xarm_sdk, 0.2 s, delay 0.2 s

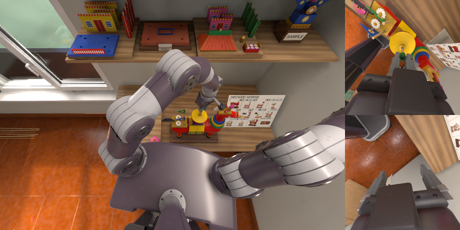R 218 -425 321, 2 -1 -100, 93 -36 2, 94. L 403 -95 421, 0 -1 -100, 64 -77 1, 17. Base. Camera 5 8 1073, 45 8 -89, 17 -99 0
right.set_servo_cartesian([217.7, -425.1, 321.0, 178.9, 0.1, 68.9])
right.set_gripper_position(850)
left.set_servo_cartesian([402.5, -95.0, 421.0, 179.6, 0.1, 40.1])
left.set_gripper_position(158)
base.move(0.0, 0.0, 0.0)

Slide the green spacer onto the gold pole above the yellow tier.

right.set_servo_cartesian([217.7, -425.0, 320.9, 179.0, 0.1, 68.9])
left.set_servo_cartesian([402.2, -95.0, 399.6, 179.6, 0.1, 40.1])
left.set_gripper_position(122)
